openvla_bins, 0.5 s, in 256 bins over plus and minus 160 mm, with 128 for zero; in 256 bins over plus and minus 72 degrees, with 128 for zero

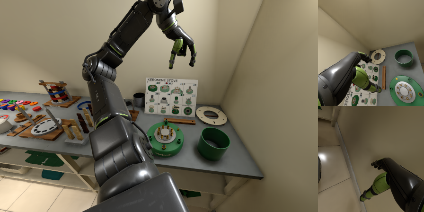R 317 933 281, -1 93 38, 88 -17 45, 96, tips 15 -12 123, 21 106 124, 4 106 125, -13 107 122, -28 104 102. L 98 -178 453, 2 82 57, -92 24 -31, 89, tips 15 6 124, 23 -96 126, 6 -99 125, -10 -40 66, -21 -39 59. Base. Head 66 35. Camera 1437, 0 -82 -57

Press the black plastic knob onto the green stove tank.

128 128 128 128 128 128 255 128 128 128 128 128 128 128 128 128 128 128 128 128 128 128 175 158 203 121 124 105 142 128 117 128 128 136 128 128 138 128 128 128 128 128 128 128 128 128 128 128 128
